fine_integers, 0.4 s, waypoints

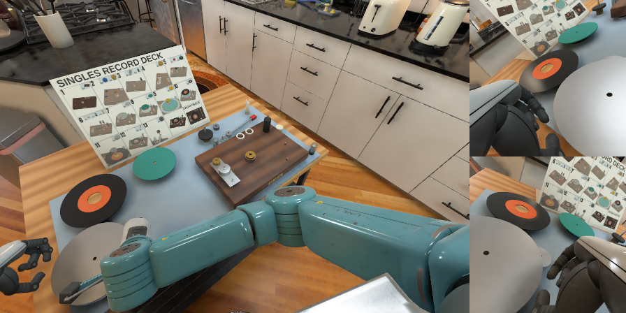R 365 148 47, 3 25 -97, 99 -10 0, 10, tips 18 29 106, 18 65 108, 6 43 74. L 384 341 47, -3 -25 -97, -99 11 0, 10, tips 17 -29 107, 18 -65 108, 6 -43 74. Base. Head -18 49. Camera 142 -24 561, 63 -20 -75, -30 -95 0
36494,14753,4741,-21963,-19811,-2839,989,1752,2915,10622,1751,6475,10760,621,4333,7438,38415,34115,4701,19607,-21921,2472,983,1742,-2922,10654,1803,-6460,10773,635,-4349,7393,0,0,0,-3098,8478

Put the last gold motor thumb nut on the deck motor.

36477,14676,4133,-21918,-19779,-2947,993,1756,2892,10633,1708,6483,10760,615,4339,7397,38418,34067,4171,19660,-21905,2540,972,1802,-2915,10656,1801,-6476,10781,628,-4339,7327,5,-24,1,-3093,8477
